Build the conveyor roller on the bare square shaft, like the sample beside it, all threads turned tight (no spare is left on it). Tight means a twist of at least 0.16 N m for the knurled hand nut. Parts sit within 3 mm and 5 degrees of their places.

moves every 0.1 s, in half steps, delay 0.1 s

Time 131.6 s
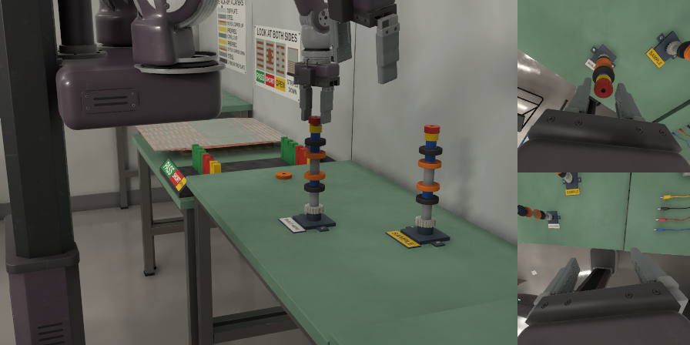C516 R534531493513595530551520417094e480425482 L527576618500600500587500450044e491460600

L497498501501392498500
L497498501498390499500
L498498499498390499500
L498500499500392500500
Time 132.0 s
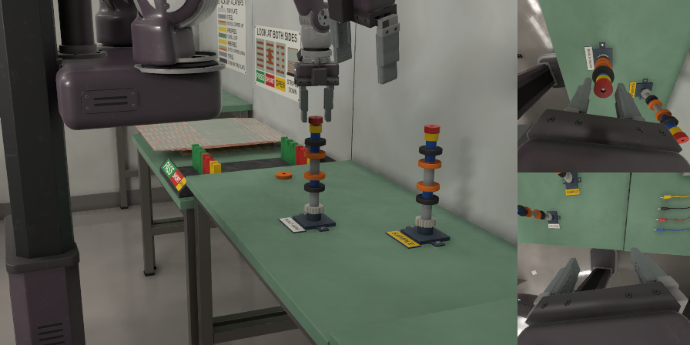C516 R534531493513595530551520417094e480425482 L527575618500600500595500531044e491460600

L498500499500392500500
L496498498498392499500
L498498499498392499500
Re500502500 L498498499500390500500e507496503
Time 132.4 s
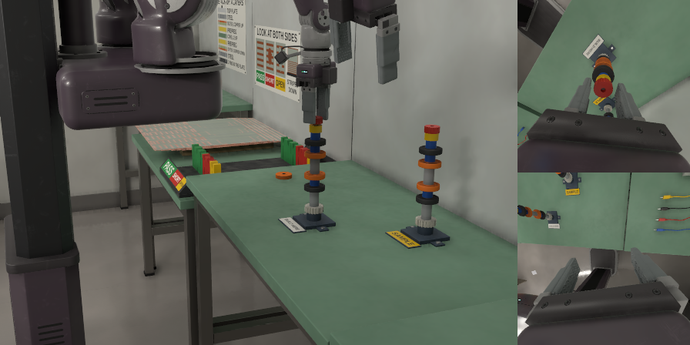C516 R534531493513595530551520417094e480425482 L527576618500600500542500591044e491460600

L498498499500390500500
L498498499498392499500
L498498499498390499500
L498498499500392500500
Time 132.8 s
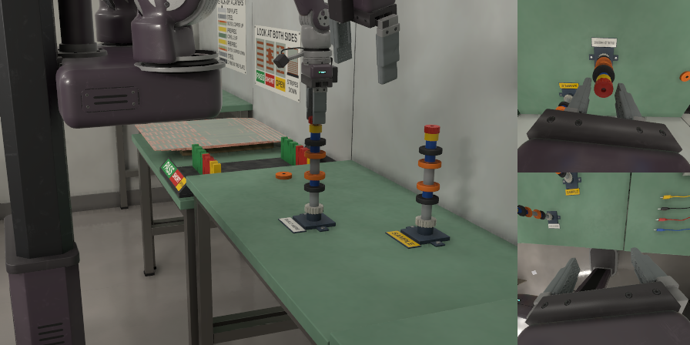C516 R534531493512595530551520417094e480425482 L527576618500600500472500596044e492460601

L498498499500392500500
L498498499500392500500
L498498499501390498500
L498500499499390497500
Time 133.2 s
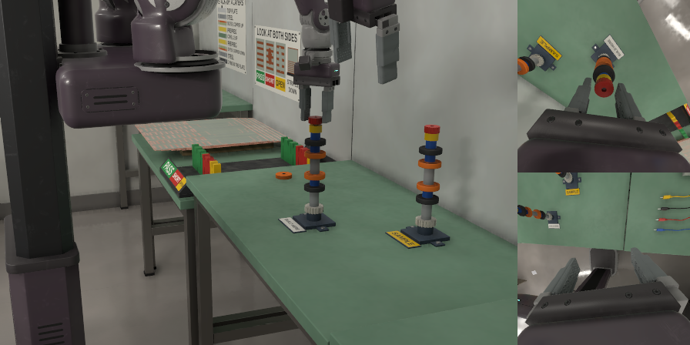C516 R534531493513595530551520417094e480425482 L527576618500600500406500534044e492460601

L498500499498392499500
L497498501500390500500
L497498501500390500500
L498498499498392499500
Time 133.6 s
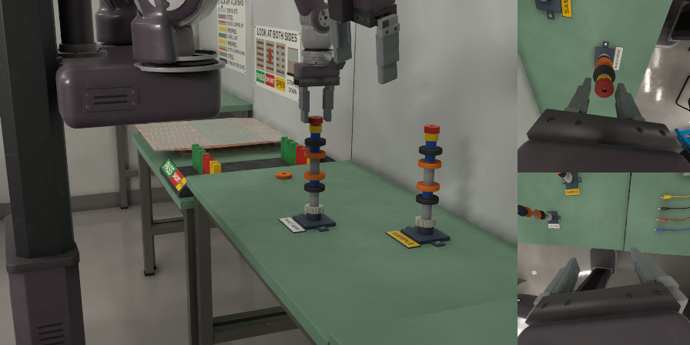C516 R534531493513595530551520417094e480425482 L527576618500600500411500454044e492460601

L498498499499392497500
L498498499501392498500
L496498498500390500500
L498498499500390500500
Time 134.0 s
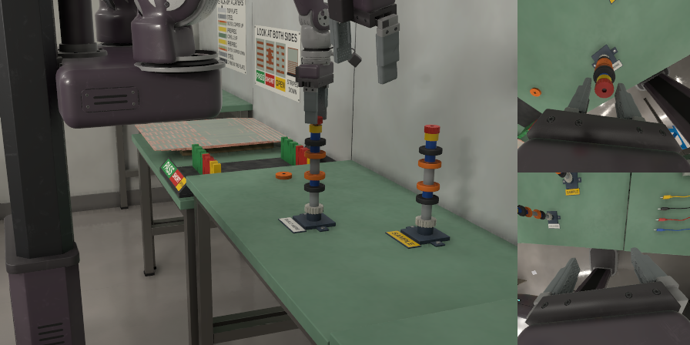C516 R534531493513595530551520417094e480425482 L527576618500600500474500404044e492460601

L498498499500398500500
L498498499500438500500
L498498499500478500500
hold
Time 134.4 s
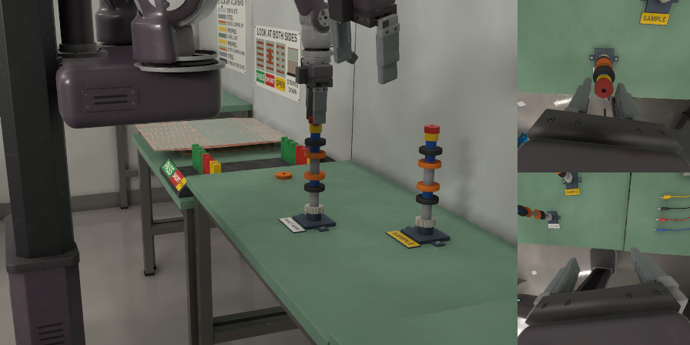C516 R534531493513595530551520417094e480425482 L527576618500600500522500402044e492460601

L498498499500500500460
L498498499500500500460
L498500499501500498467
hold
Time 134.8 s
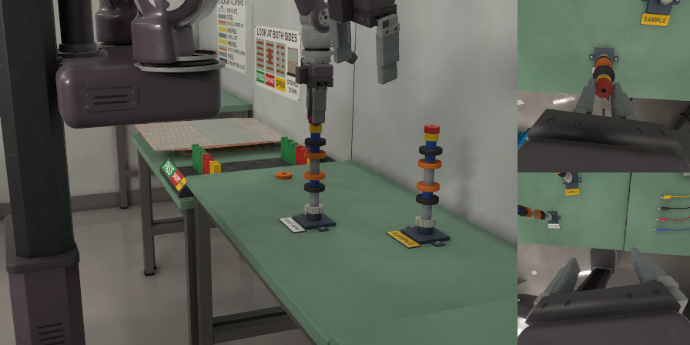C516 R534531493513595530551520417094e480425482 L527576618500600500523500403031e492460600

hold
hold
L497500501500548500500
L497500501500594500500
L497500501500608500500
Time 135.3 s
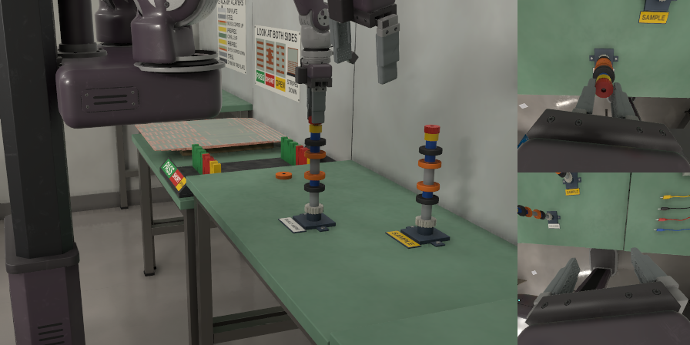C516 R534531493513595530551520417094e480425482 L527576618500600500498500400031e491460601

L497500501502608501500
L497500501502610501500
L497500501502610501500
L497500501502610501500
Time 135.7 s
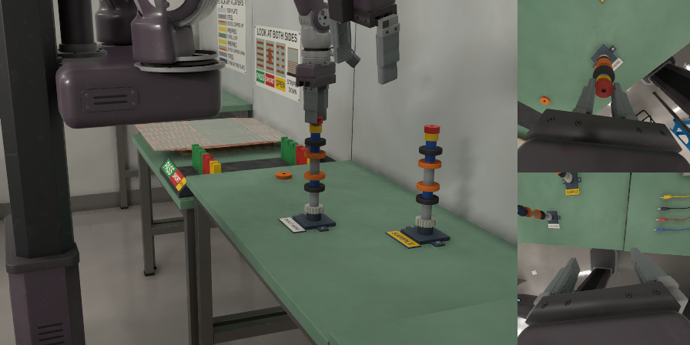C516 R534531493513595530551520417094e480425482 L527576618500600500425500434031e491460601

L499500502502610501500
L499500502502610501500
L499500502502608501500
L499500502502610501500
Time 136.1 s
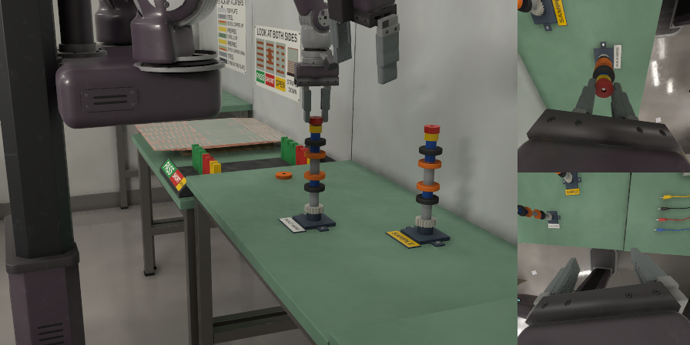C516 R534531493513595530551520417094e480425482 L527576618500600500401500511031e491460601

L499500502502610501500
L499500502502610501500
L499500502502608501500
L499500502502608501500
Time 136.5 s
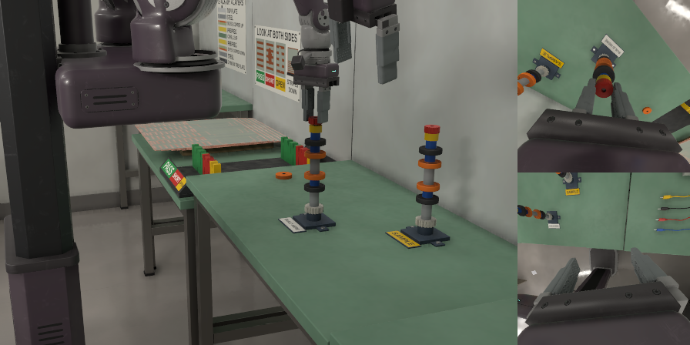C516 R534531493513595530551520417094e480425482 L527576618500600499440500580031e491460601

L499500502503610499500
L499500502503610499500
L500500500503610499500
L500500500503608499500
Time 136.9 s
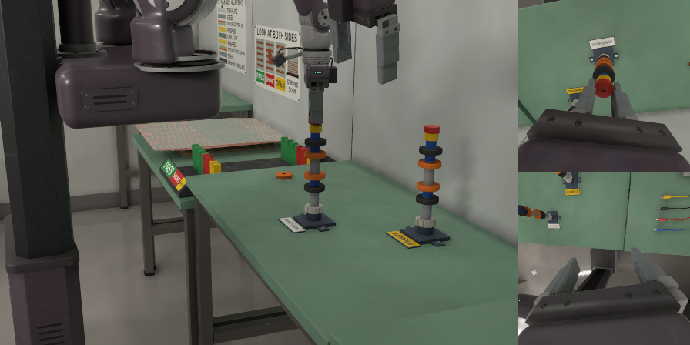C516 R534531493513595530551520417094e480425482 L527576618500600499519501598031e491460601

L500500500503610499500
L500500500503608499500
L500500500503610499500
L500500500503610499500
